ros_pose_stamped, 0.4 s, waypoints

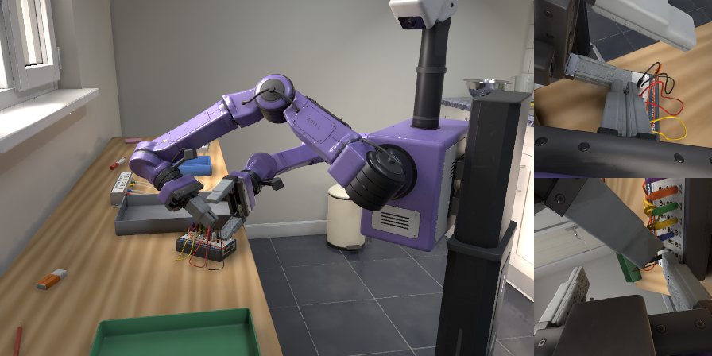R 358 394 87, -16 95 -28, 0 -28 -96, 90. L 395 385 68, -81 -11 -58, -14 99 0, 4. Camera -269 1091 459, 56 -78 -29, -81 -58 0
right_pose: {position: {x: 0.3577, y: 0.3939, z: 0.0867}, orientation: {x: -0.799, y: -0.048, z: 0.064, w: 0.596}}
right_gripper: {position: 0.0896}
left_pose: {position: {x: 0.3951, y: 0.3848, z: 0.0679}, orientation: {x: 0.062, y: -0.885, z: 0.030, w: 0.460}}
left_gripper: {position: 0.0042}

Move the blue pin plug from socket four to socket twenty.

right_pose: {position: {x: 0.3585, y: 0.3964, z: 0.0708}, orientation: {x: -0.808, y: -0.043, z: 0.073, w: 0.584}}
right_gripper: {position: 0.0940}
left_pose: {position: {x: 0.3973, y: 0.3866, z: 0.0548}, orientation: {x: 0.062, y: -0.885, z: 0.031, w: 0.460}}
left_gripper: {position: 0.0002}
